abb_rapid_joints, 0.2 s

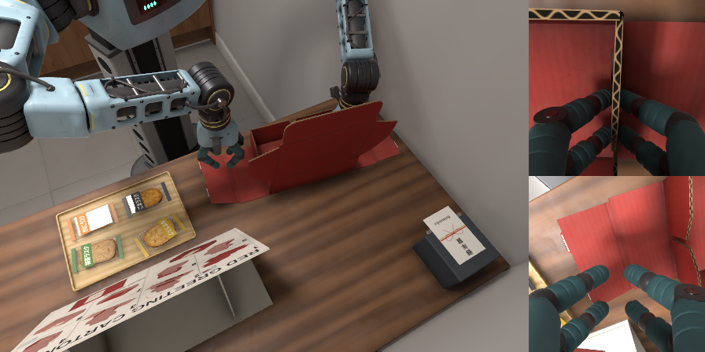R joints 103 45 -115 120 89 -70 31, 398 -137 115, 2 2 -100, 73 68 3, 12, tips 18 -14 131, 19 14 131, -19 15 131, -19 -15 131. L joints 81 28 -105 72 87 -65 -74, 559 144 25, 7 -5 -100, 51 86 0, 0, tips 18 5 129, 19 -9 132, -19 -8 131, -19 6 130. Torso joints 690. Base. Camera 731 -418 774, -30 40 -87, 77 64 3
T_ROB_R: MoveAbsJ [102.5,44.5,-115.1,119.8,88.9,-69.9,30.9], vmax, fine, tool0;
T_ROB_R: g_MoveTo 11.8;
T_ROB_R: Set_thumb [18.3,-14.0,130.8];
T_ROB_R: Set_index [18.6,14.0,131.3];
T_ROB_R: Set_middle [-18.6,15.3,130.9];
T_ROB_R: Set_ring [-18.6,-15.3,130.8];
T_ROB_L: MoveAbsJ [81.2,27.7,-104.9,72.1,86.8,-64.6,-74.2], vmax, fine, tool0;
T_ROB_L: g_MoveTo 0.0;
T_ROB_L: Set_thumb [17.9,5.5,129.4];
T_ROB_L: Set_index [18.6,-8.7,132.1];
T_ROB_L: Set_middle [-18.6,-8.1,130.8];
T_ROB_L: Set_ring [-18.6,6.3,129.9];
Set_torso [689.9];
Set_base [0.0,0.0,0.0];

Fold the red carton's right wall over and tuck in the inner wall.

T_ROB_R: MoveAbsJ [101.4,55.2,-117.2,125.6,86.1,-66.6,52.7], vmax, fine, tool0;
T_ROB_R: g_MoveTo 12.0;
T_ROB_R: Set_thumb [18.3,-13.5,130.3];
T_ROB_R: Set_index [18.6,13.8,131.3];
T_ROB_R: Set_middle [-18.6,15.6,130.7];
T_ROB_R: Set_ring [-18.6,-15.6,130.5];
T_ROB_L: MoveAbsJ [81.0,27.6,-105.0,71.8,86.7,-64.4,-74.2], vmax, fine, tool0;
T_ROB_L: Set_thumb [17.9,-2.8,126.0];
T_ROB_L: Set_index [18.6,1.6,127.9];
T_ROB_L: Set_middle [-18.6,0.7,127.0];
T_ROB_L: Set_ring [-18.6,-4.3,125.0];
